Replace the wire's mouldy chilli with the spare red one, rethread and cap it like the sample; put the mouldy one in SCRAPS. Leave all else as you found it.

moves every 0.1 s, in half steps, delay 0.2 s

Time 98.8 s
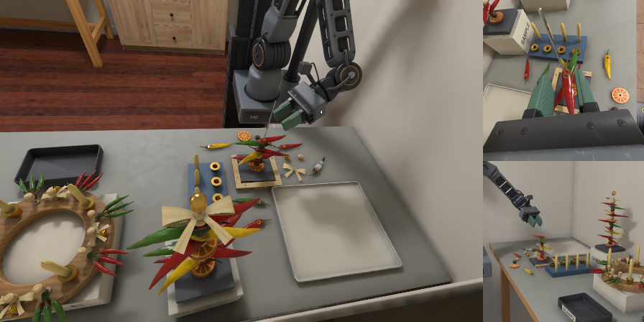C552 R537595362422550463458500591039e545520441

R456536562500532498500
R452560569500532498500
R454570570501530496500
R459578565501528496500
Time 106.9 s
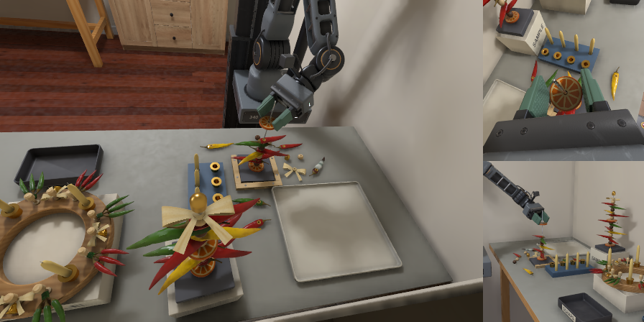C552 R526598354433554449439500579048e542520444

R500538500500500498515
R500516500
hold
R500500500
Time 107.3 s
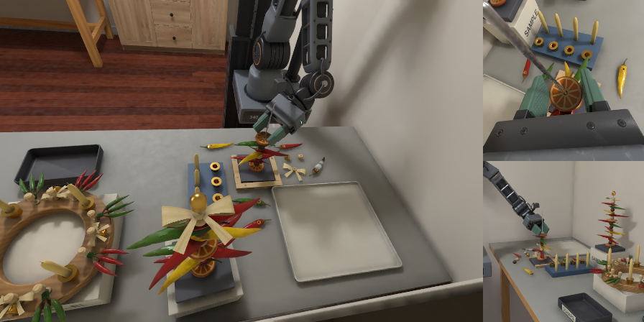C552 R526608354433554449439500579053e543521437

hold
hold
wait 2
R500484500
R507470506
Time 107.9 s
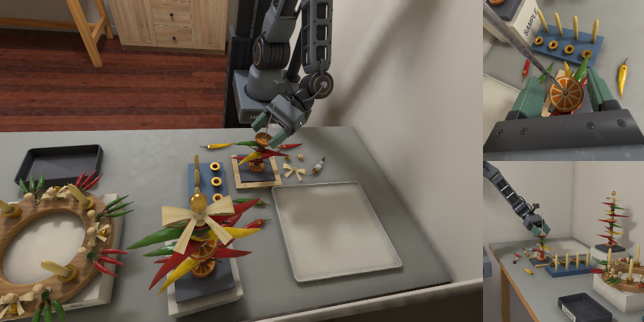C552 R526608354434554449439501579063e543521437

R530470523
R554480541502500500469
R574496553502504498500
R582516557501510496500
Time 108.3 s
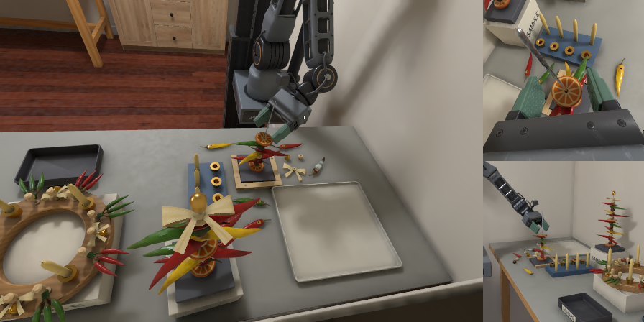C552 R530603357434554449439501579063e543520444

R578542544503520495500
R568564527504530491500
R558576517505536489500
R550578513505536487500
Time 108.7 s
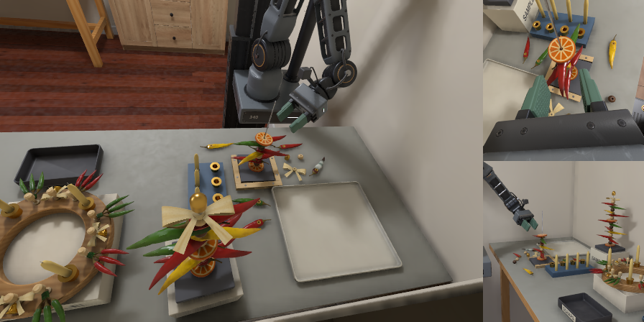C552 R547608367430557457448501585035e549521438

R549576511505536487500
R549576509505536487500
R549574509505534487500
R545568510505532489500
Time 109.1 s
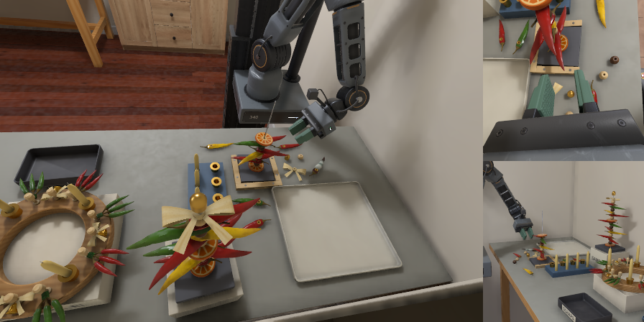C552 R558624370427564478473502596032e562529423

R533552507504524491500
R521534505503516495500
R510516502501508496500
hold
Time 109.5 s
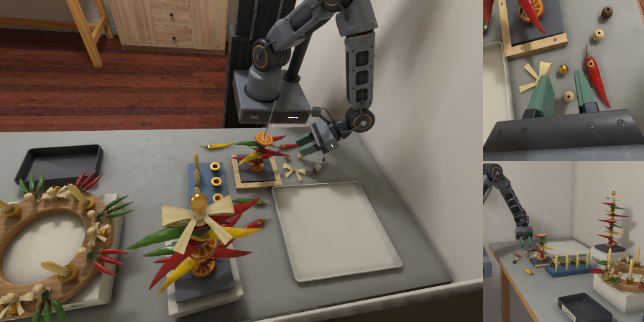C552 R566637371429570495493500600032e569536415

R500500500
hold
R500502500
R500512500
R500524500
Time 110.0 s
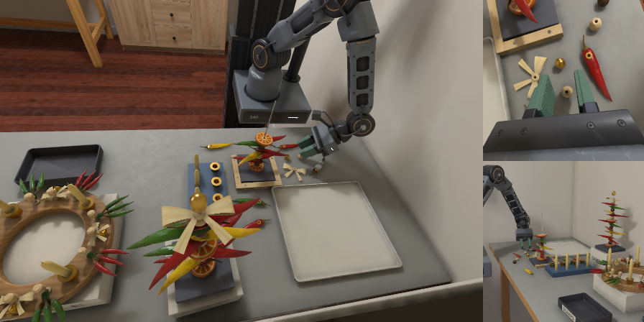C552 R567639372429571497495500600032e570537415

R500530500
R500530500
R500518500
hold
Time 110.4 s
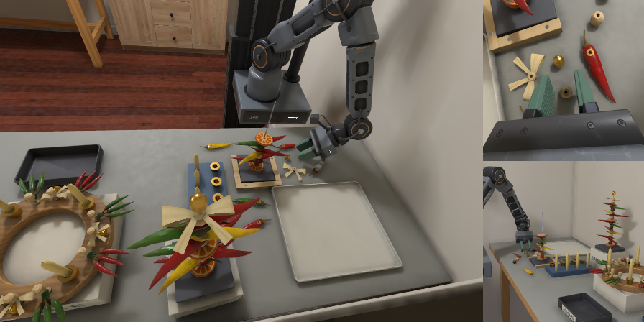C552 R567644372429571497495500600032e572540412

R500500500
R500500500500500500484
hold
hold
hold
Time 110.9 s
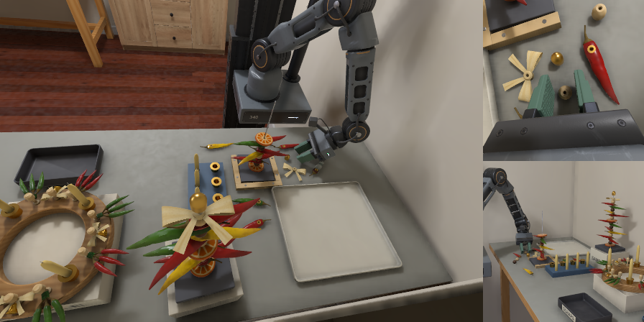C552 R567645372429571497495500600030e572540411

hold
hold
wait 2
R497486497500498500500
R493468494500494500500
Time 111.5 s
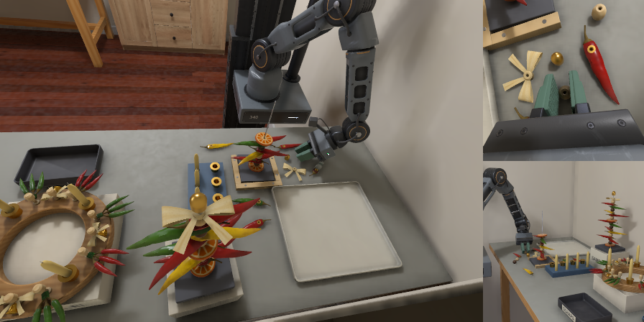C552 R567645372429571497495500600019e572540411

R484442488500490500500
R473420482500484500500
R463408473500480500500
R457408470500480502500
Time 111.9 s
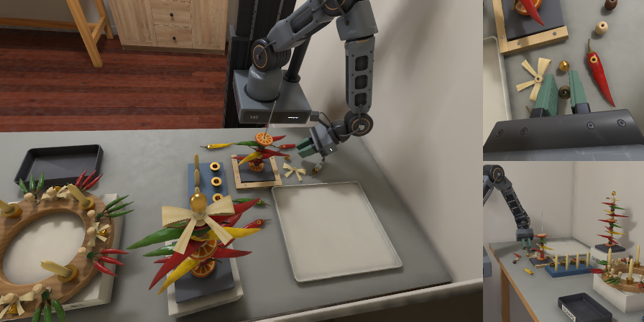C552 R564634369430571491488500599019e566533417

R456410466500480502500
R456410466500478502500
R454410465500478502500
R452412465500478500500
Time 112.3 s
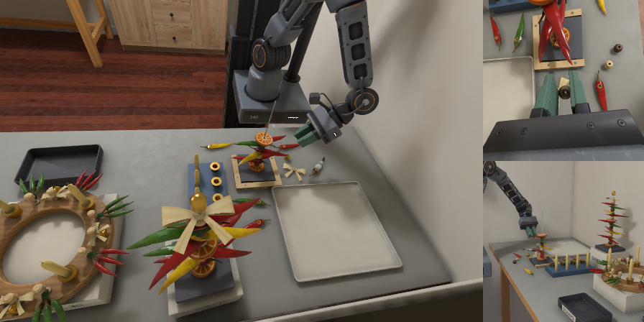C552 R555614362432571481472500596019e554525428

R452412465500476500500
R452412465500476502500
R452412465498478502500
R453414463498478500500
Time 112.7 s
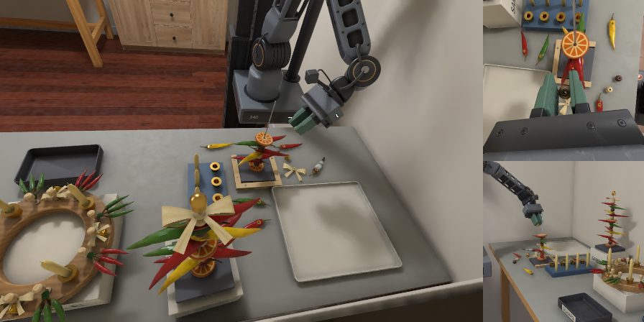C552 R545595355436571469456500590019e546521439

R454416465500478500500
R458422468500480502500
R469440475500484502500
R479462483500490502500
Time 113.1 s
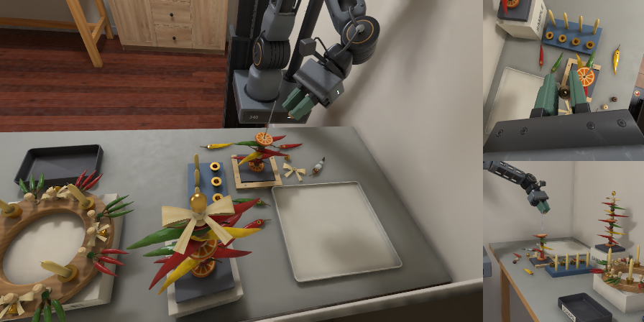C552 R535578347442571460443500582019e541520446

R490482492
R497494497500498500500
hold
hold
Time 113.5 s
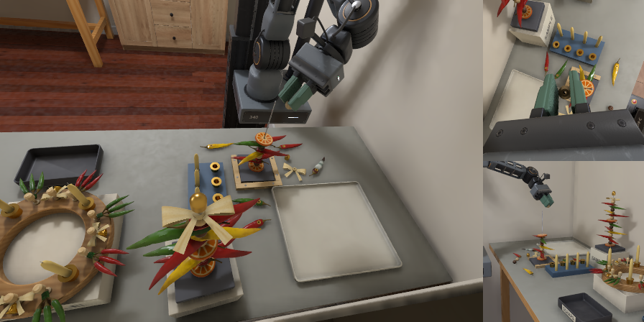C552 R532572345444571457439500579019e540519447

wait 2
R496500507
R488500516
R479500530
R473500537
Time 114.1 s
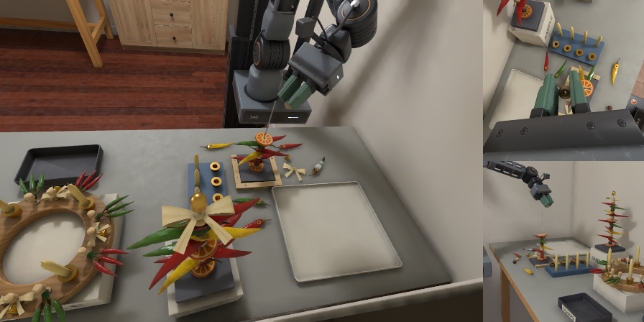C552 R531573347444571457439500579019e540519449

R477500532
R485502521
R492508510
R497512503
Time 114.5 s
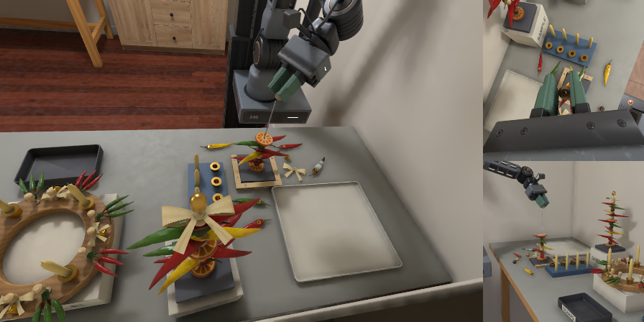C552 R526573353444571457439500579019e538519456

R500516500
R500522498
R500538500
R500560500
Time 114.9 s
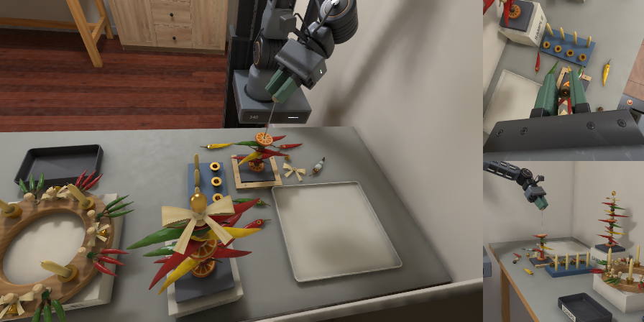C552 R526576353444571457439500579019e539519455

R500582500
R500596498
R500598498
R500588500
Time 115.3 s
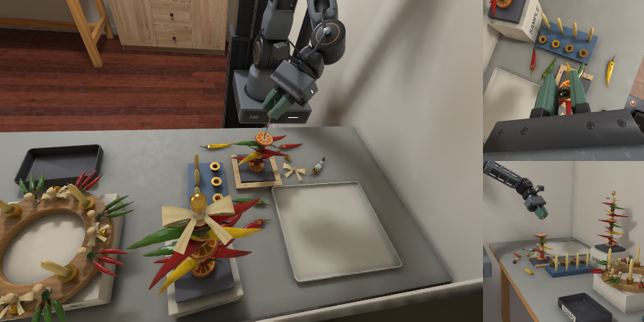C552 R526592353444571457439499579019e540519449

R500562500
R500536500498500500513
R500516500
hold
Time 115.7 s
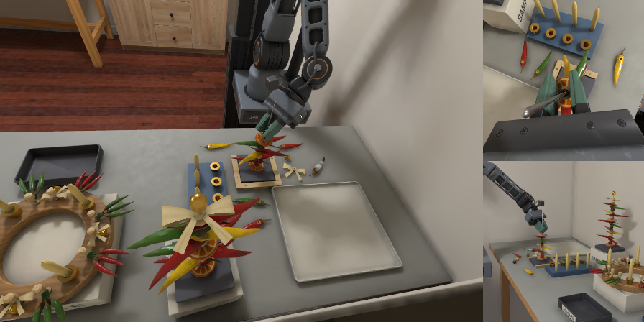C552 R526606353444570457439500579019e541520442

hold
hold
hold
hold
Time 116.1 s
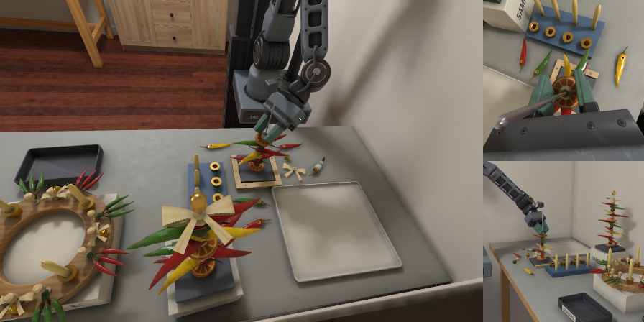C552 R526607353444570456439500579032e541520441

hold
R500484500
R503470503
R517462514
R537466529
R556476541
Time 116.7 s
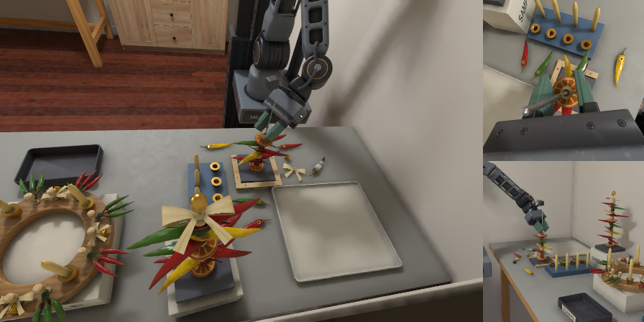C552 R527603354444570456439500579032e541520445

R567490541502502500500
R550502507502504498500
R521508462500506498500
R494512423500508500500
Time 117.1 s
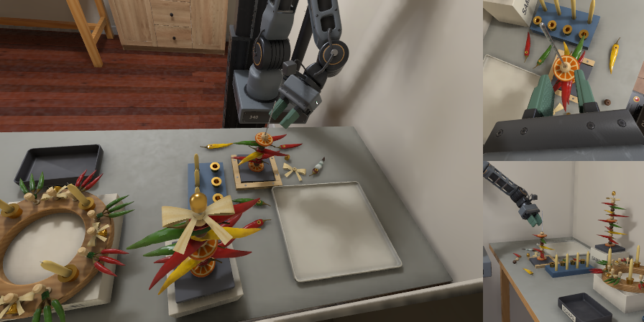C552 R538598361443570457439500579032e541519449

R480516405500508500500
R473522400500508500500
R469526401500508500500
R471532401500508500500
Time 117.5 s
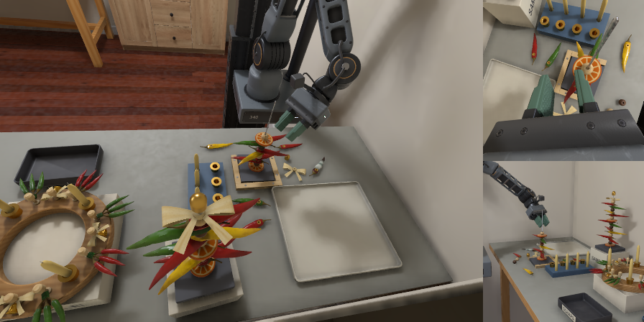C552 R537601345442571461444500583032e545523431

R472540404498508500500
R473550408498510502500
R476560415498510502500
R480572426500510500500
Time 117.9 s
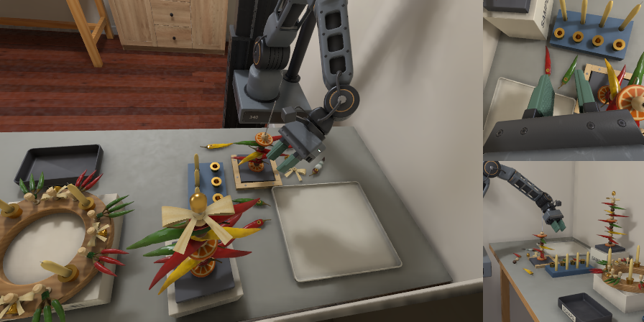C552 R531609325439571465450500586032e547532411

R483582439500510500500
R485590456498508500500
R490592471498508500500
R495572487
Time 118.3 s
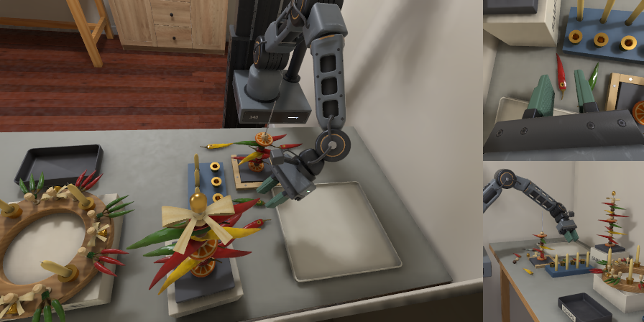C552 R527625310436571470457499590032e548546395

R499548496500502500500
R500522500
hold
hold
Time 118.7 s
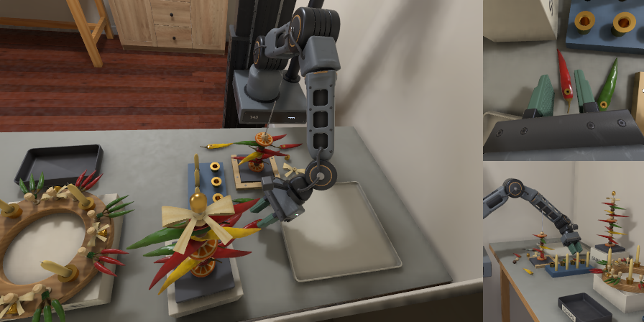C552 R526638307435571472460500592032e548553389

hold
R500514500
R500526500
R500532500
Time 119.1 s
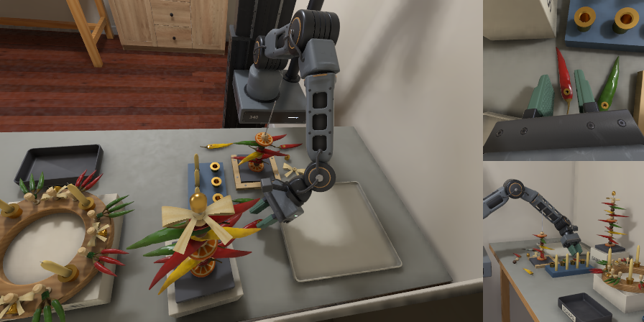C552 R526640307435571472460500591032e548554389

R500530500
R500520500
hold
hold
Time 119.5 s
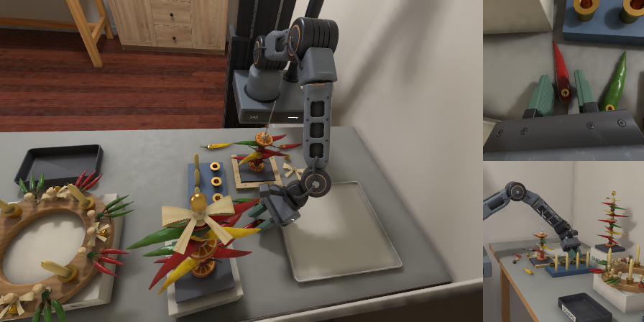C552 R526646307435571472460500591032e549557387

R500498500500500500483
hold
hold
hold
hold
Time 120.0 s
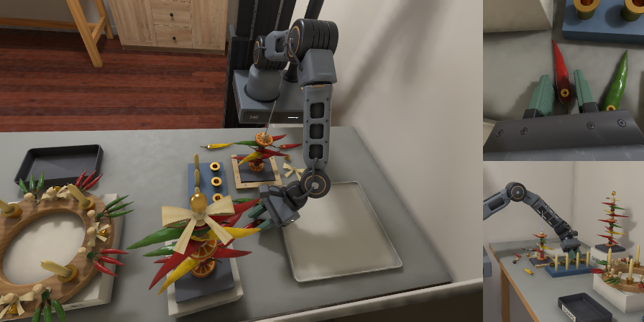C552 R526646307435571472460500591022e549557387

hold
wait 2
R500484500
R500464500500498500500
R502436502500496500500
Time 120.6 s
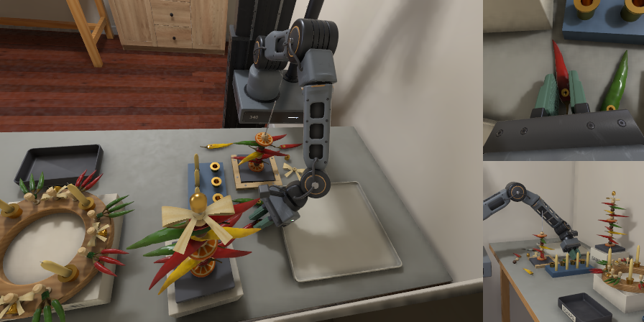C552 R526645307435571472460500591018e548556387

R503414507500494500500
R503398513500494500500
R502396519500494500500
R503396523500492500500
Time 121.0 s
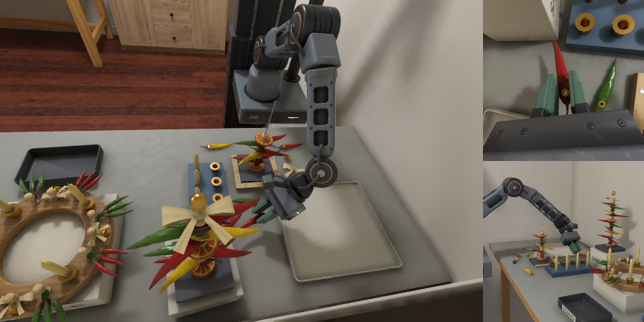C552 R526630308437571469456500590018e548546395

R506398530500492500500
R505400540500492500500
R506404546500492502500
R509408553500492500500
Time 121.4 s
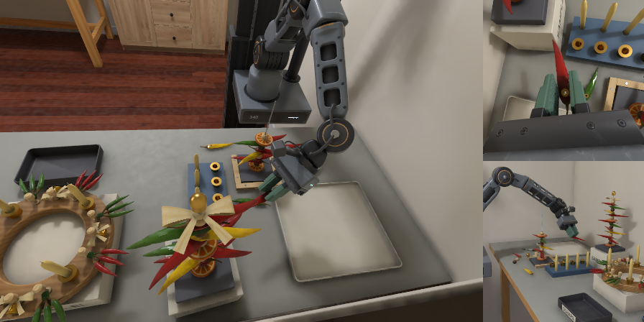C552 R527608314439571465451501587018e546534408

R509414559502494500500
R510420568502494500500
R510426574500494500500
R511432578500494500500
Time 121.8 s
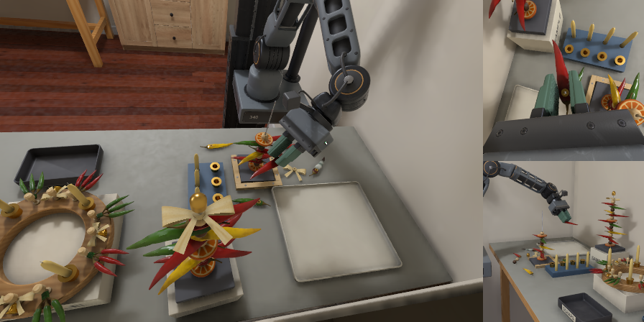C552 R529589326440571462446500584018e544524426

R510442576500494500500
R507460559502496500500
R506476538502496500500
R502490517
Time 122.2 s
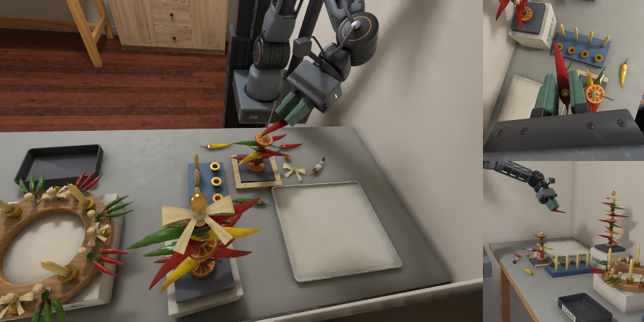C552 R531575342442570458442501581018e541520444

R501496504500500500500
hold
hold
R494500507
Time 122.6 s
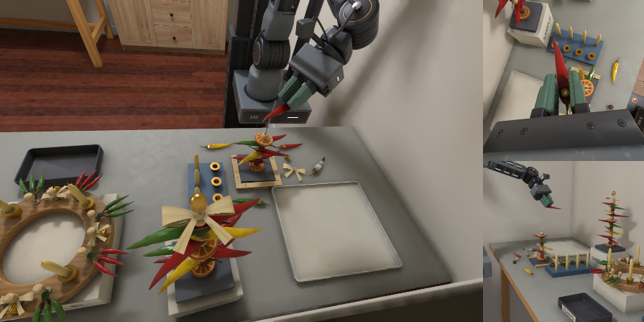C552 R532573345443571458441500581018e541520446

R488500516
R479500528
R474500535
R477500532
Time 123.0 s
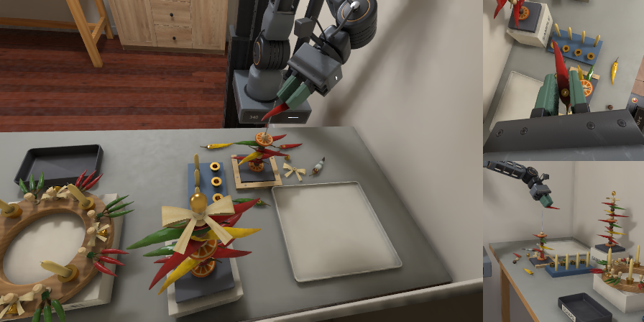C552 R530573347443571458441500581018e540519450

R483500521
R492506510
R497510503
R500516500
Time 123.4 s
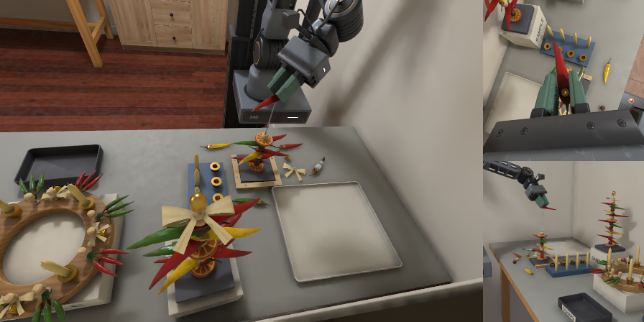C552 R526573353443571458441500581018e539519455

R500520498
R500532500
R500548500
R500570498
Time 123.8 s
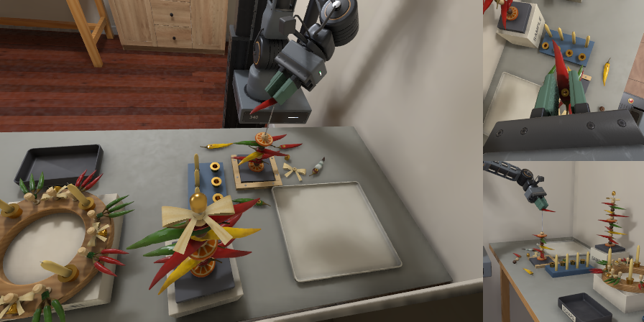C552 R526577353443571458441500581018e539519454

R500586498
R500590498
R500580500
R500556500
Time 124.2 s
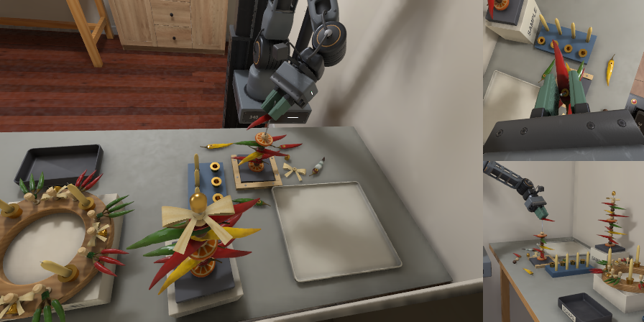C552 R526592353442570459441500581018e540519447

R500532498500500500514
R500514498
hold
hold
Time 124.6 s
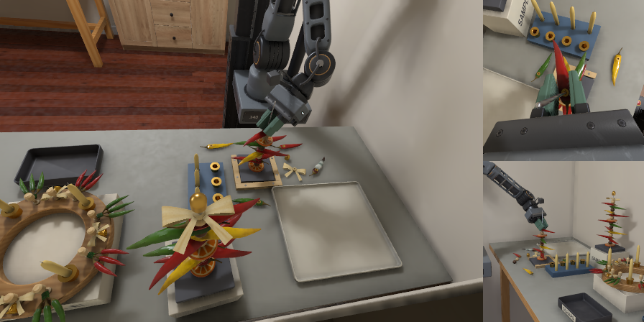C552 R526603353442570459441500581018e541520443

hold
hold
hold
R500500500
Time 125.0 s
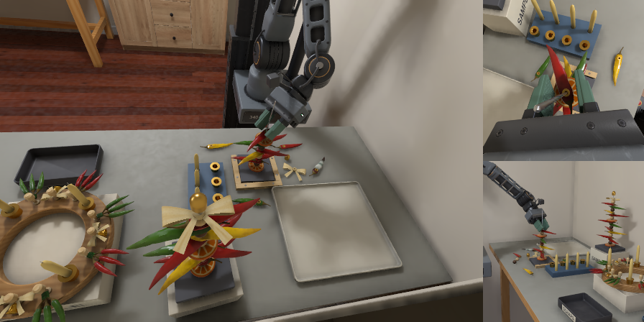C552 R526603353443570458441500581032e541520443

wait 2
R500484500
R503468503
R525464518
R546472535
R558486552500502500500
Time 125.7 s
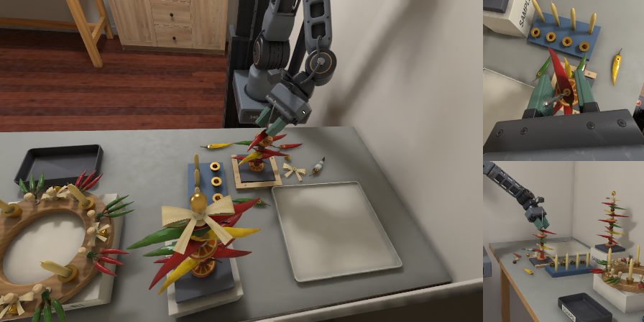C552 R527599354442570458441500581032e540519447

R553500559500504498500
R506520548500508500500
R451536534500514500500
R415546524500518498500
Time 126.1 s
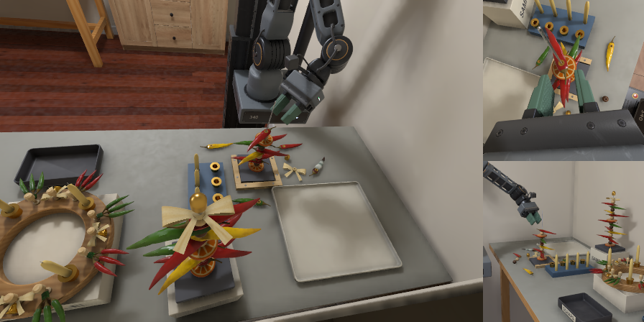C552 R537597364442570459443500582032e539519453

R403546520500518500500
R400546517500516500500
R400548517500516500500
R398546518500518500500
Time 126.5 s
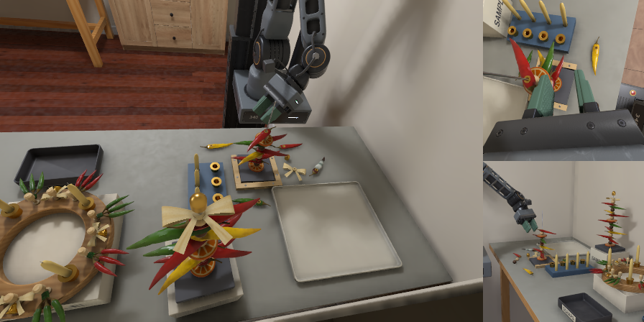C552 R520606369438570466453500588032e539519452

R400548517502518500500
R407558514500518500500
R417570512500518502500
R443584510500516502500
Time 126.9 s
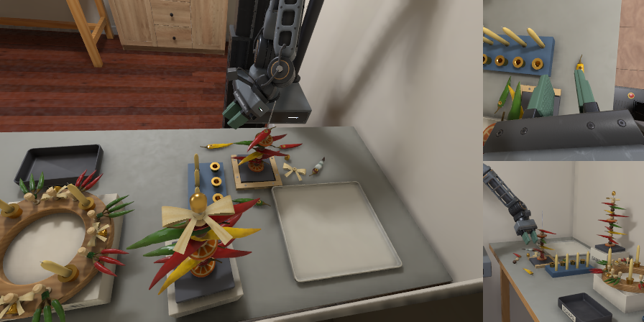C552 R498616373434571475465500594032e537520442

R468590505500514500500
R487576503500510500500
R496552501500506500500
R500524502
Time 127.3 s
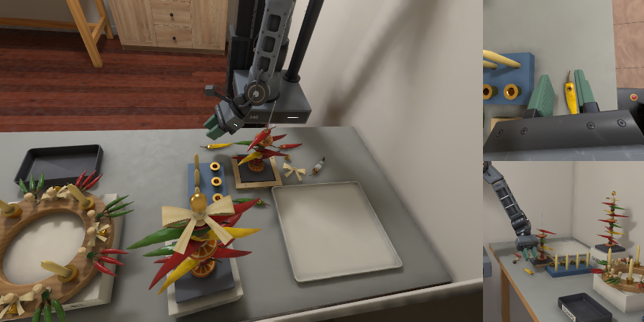C552 R488634375432571483476500597032e531526423

R500508500
R500500500
hold
R500500500
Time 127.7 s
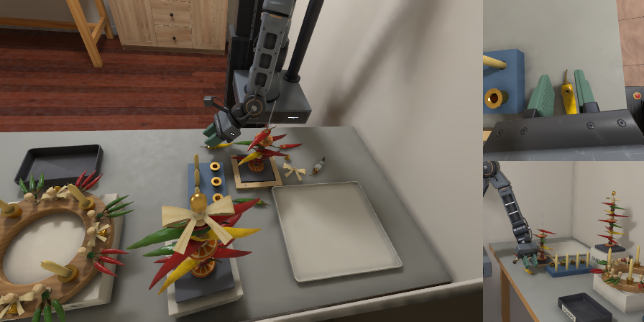C552 R487639375431571484477500597032e531527420

R500512500
R500526500
R498532498
R500528500
R500518500
